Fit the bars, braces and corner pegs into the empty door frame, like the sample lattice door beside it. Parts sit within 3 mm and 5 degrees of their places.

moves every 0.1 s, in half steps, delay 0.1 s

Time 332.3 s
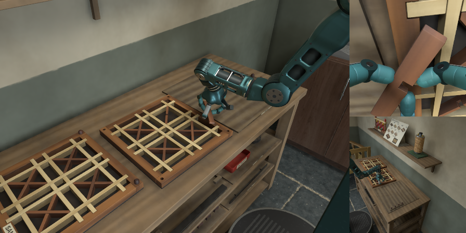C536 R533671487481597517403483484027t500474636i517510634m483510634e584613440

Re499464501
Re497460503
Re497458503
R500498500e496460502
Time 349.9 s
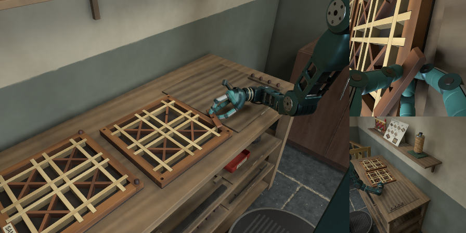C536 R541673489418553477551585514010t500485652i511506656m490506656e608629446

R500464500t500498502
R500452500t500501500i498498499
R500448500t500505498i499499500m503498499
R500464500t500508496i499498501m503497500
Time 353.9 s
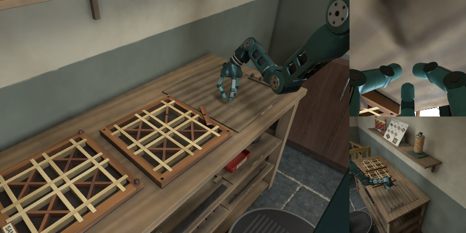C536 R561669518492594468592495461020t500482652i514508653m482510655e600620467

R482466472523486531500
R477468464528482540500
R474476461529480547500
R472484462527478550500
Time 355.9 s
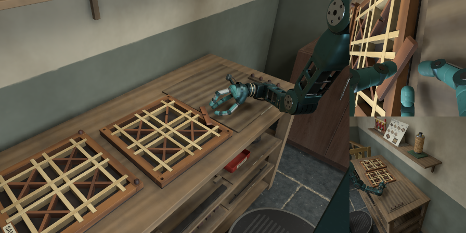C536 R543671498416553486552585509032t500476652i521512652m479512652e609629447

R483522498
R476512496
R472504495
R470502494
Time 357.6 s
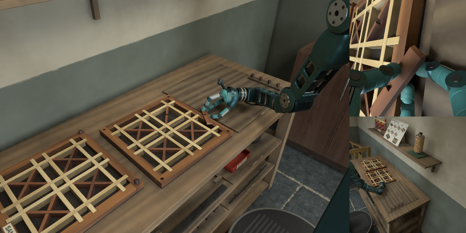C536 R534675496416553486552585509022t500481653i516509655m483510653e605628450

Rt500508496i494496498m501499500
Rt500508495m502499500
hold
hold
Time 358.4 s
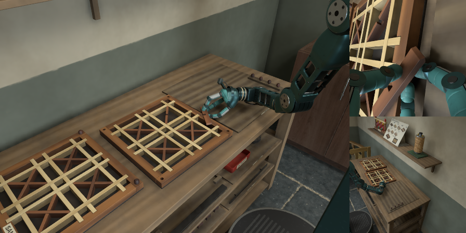C536 R534675496416553486552585509017t500484651i513508655m484509653e605628449

R500488500t500496503m501499500
R500484500t500495504m502499500
R500478500t500496502i497498499
R500472500t500500499
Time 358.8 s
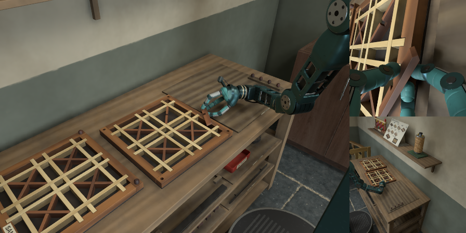C536 R534672496416553486552585509017t500480655i511506654m485509653e606629448

R500466500t500502498
R500466500t500503498
R500478500
R500492500
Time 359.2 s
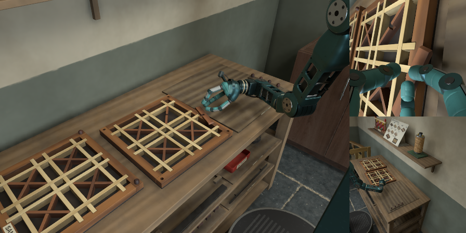C536 R534665496416553486552585509014t500481653i509505653m486508653e606629445

hold
hold
R500498500
Re501510499
Re501522496
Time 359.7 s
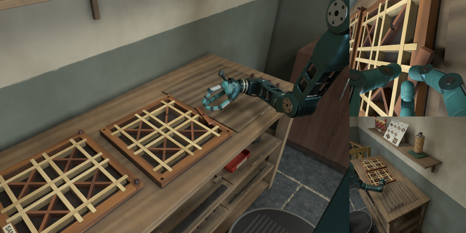C536 R534665496416553486552585509014t500482653i509505653m486508653e606630445

Re501532493
Re501536493
R500500500e501534496
Re500526497
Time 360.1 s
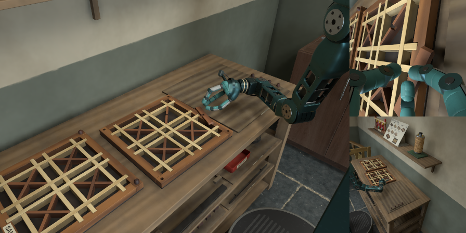C536 R534665496416553486552585509014t500482653i509505653m486508653e607635443

R500502500
hold
R500500500
hold
hold
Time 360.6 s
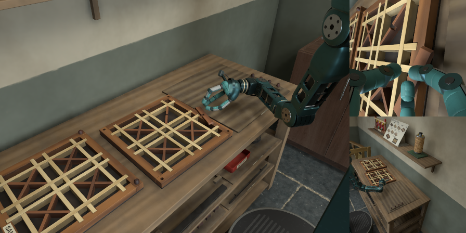C536 R534665496416553486552585509014t500482653i509505653m486508653e607638443

hold
R506508517499486499500t500498500i509505499m497502499
R512514531499474499500t500494500i512507499m493504499
R516516541497468500500
R516516538497470500500
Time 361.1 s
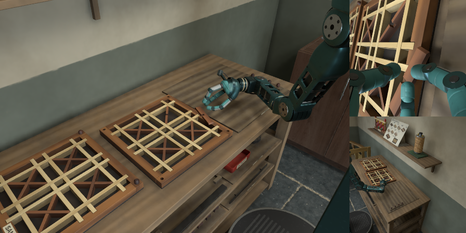C536 R536666499418553478552585513021t500480653i514508652m484509652e605636451

R510508524500480500500
hold
hold
hold
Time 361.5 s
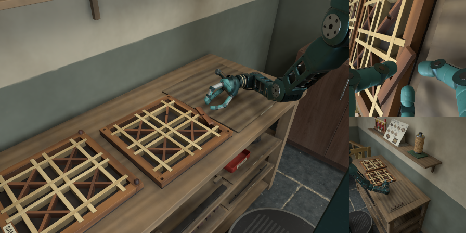C536 R538668504422553466549585520032t500476653i521512652m479512652e603629466

R500500500
hold
hold
hold
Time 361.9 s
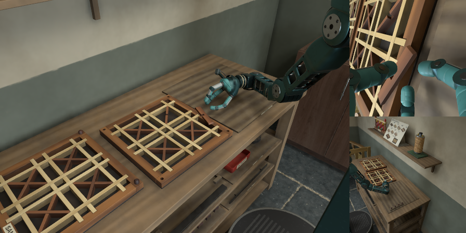C536 R538668504422553466549585520032t500476653i521512652m479512652e603629466

R500500500
hold
hold
Rt500499500i499500500m501500500
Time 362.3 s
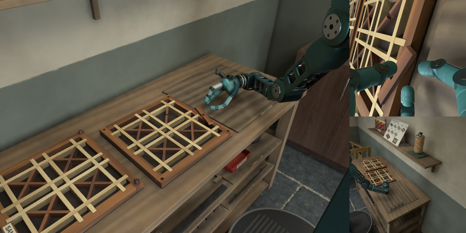C536 R538668504422553466549585520032t500476653i521512652m479512652e603629466

hold
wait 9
R500500497
hold
hold
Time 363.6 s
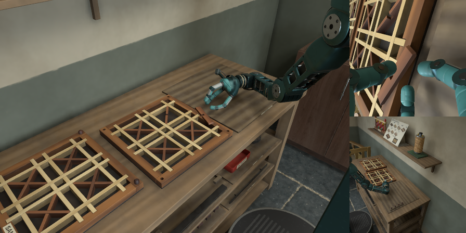C536 R538668504422553466549585520032t500475653i520512652m480512652e603629466

hold
R500512500
R500524500
R499530499
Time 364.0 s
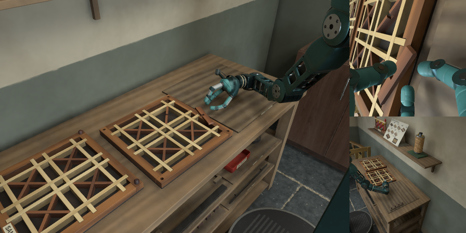C536 R538669503422553466549585520032t500475653i520512652m480512652e603629466

R493530496
R484522493
R476512491
R471504489
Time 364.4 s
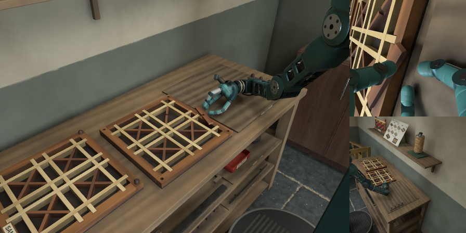C536 R536675503422553466549585520032t500475653i520512652m480512652e602626470

R470500488
R474500489
R481500491500502500500
R491500495
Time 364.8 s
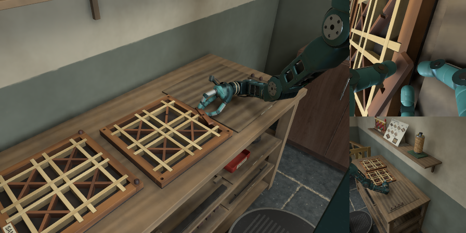C536 R530675500422553466549585520032t500475653i520512652m480512652e599627468

hold
hold
R496500499m499500501
R494500500
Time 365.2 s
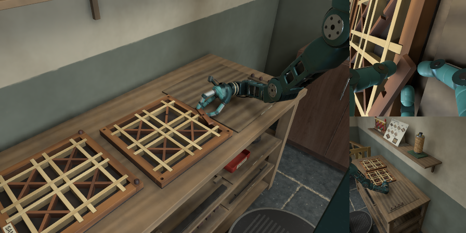C536 R530675500422553467549585520031t500475653i520512652m480512652e599628467

hold
Rm499500501
hold
Rm500500501
Rt500509500i494496501m499501501
Rm506496501
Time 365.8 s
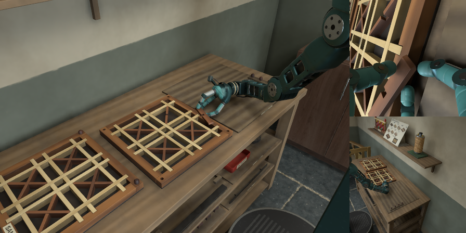C536 R529675500422553467549585520032t500475653i520512652m479512653e599627467

Ri494496501
Rt500506499i493496500
Rt500509498i494496500
Rt500512496i494496500
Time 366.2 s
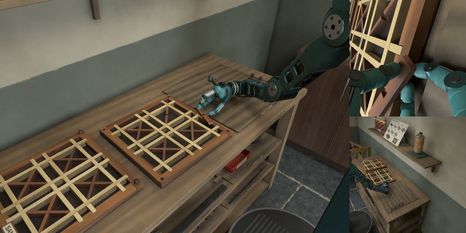C536 R530675500422553467549585520020t500481654i514508654m483510654e599627467

Rt500514495i493496499
R494502497500500500500t500516493i492495498
Rt500517492
R496504496t500517490
hold
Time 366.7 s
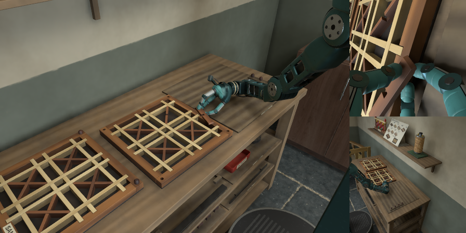C536 R529675500422553467549585520017t500483654i512507656m483510654e599627468

hold
hold
R496502496
R497500497
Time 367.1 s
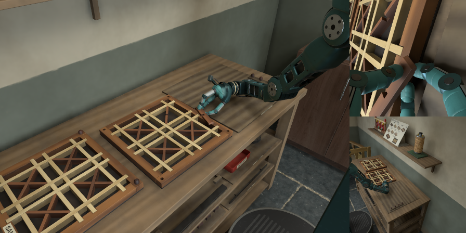C536 R529675500422553467549585520016t500485652i512507656m483510654e599627468

R498498496
R498494496
R500490497
R500486497
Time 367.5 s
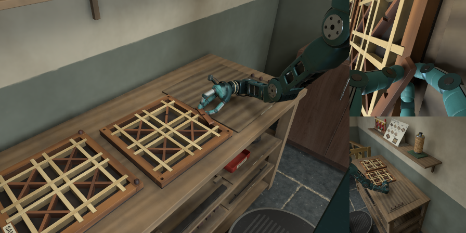C536 R529674500422553467549585520014t500486651i512507656m484509654e599628466

hold
R499496499t500496503
Rt500494504m504498500
Rt500492504
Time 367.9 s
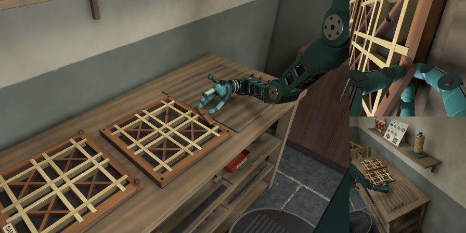C536 R529672500422553467549585520015t500484653i511506656m484509654e600629465

Rt500496502m503498500
Rt500501499i496498499
Rt500505497i496498499m506497498
Rt500507496i496498499
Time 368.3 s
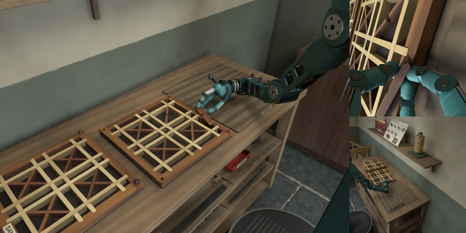C536 R529672500422553467549585520011t500479655i506503654m488507654e600629465

Rt500510494
Rt500513493m504498498
Rt500515492m506496497
Rt500517493m508495497
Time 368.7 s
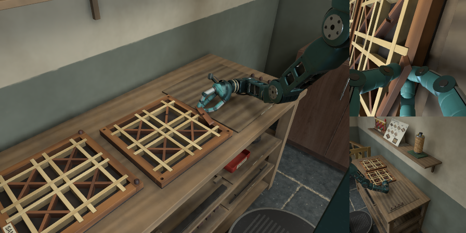C536 R529672500422553467549585520007t500482652i506503655m490506653e600629465

Rt500518493m510494496
hold
hold
Rt500502499m502499498
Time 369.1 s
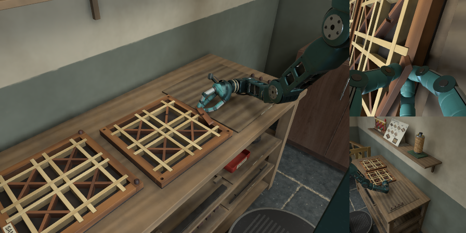C536 R529672500422553467549585520006t500483653i506504655m491505654e600629465

Rm503498497
Rt500504497m502499497
Rt500508496m504498496
R500498500t500511494m505497496
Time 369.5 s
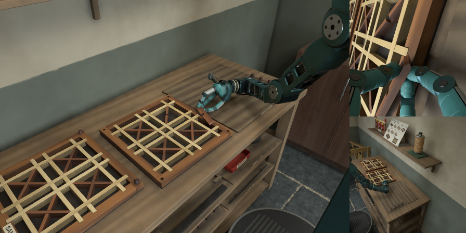C536 R529672500422553467549585520007t500481653i506503655m491505653e600629465

R500494500t500513494m507496496
R500490500
R500488500
R500484500
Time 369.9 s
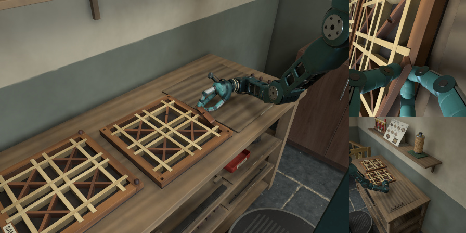C536 R529671500422553467549585520006t500482653i506503655m492505652e600629465

R500480500t500503500m502499501
R500478500t500505500m503498501
R501476499t500507499m505497500
R500480500t500510497m506496499
